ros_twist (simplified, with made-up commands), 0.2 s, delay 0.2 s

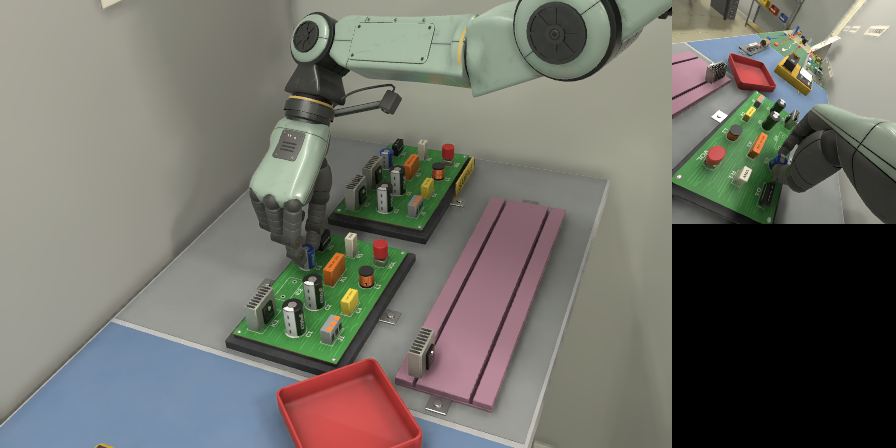R 659 4 49, 0 0 -100, 0 100 0, 5, tips 20 39 148, 22 73 150, 8 54 76, -14 52 67. Base. Camera 217 639 603, 43 -71 -56, -87 -48 -7

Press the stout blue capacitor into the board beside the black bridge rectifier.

twist: {linear: {x: 0.000, y: 0.000, z: 0.018}, angular: {x: 0.00, y: 0.00, z: 0.00}}
gripper: {position: 0.000}
thumb: {thumb_x: 0.000, thumb_y: -0.006, thumb_z: -0.003}
index: {index_x: 0.000, index_y: 0.000, index_z: 0.000}
middle: {middle_x: 0.000, middle_y: 0.000, middle_z: 0.000}
ring: {ring_x: 0.000, ring_y: 0.000, ring_z: 0.000}
cmd_vel: {linear: {x: 0.000, y: 0.000}, angular: {z: 0.00}}
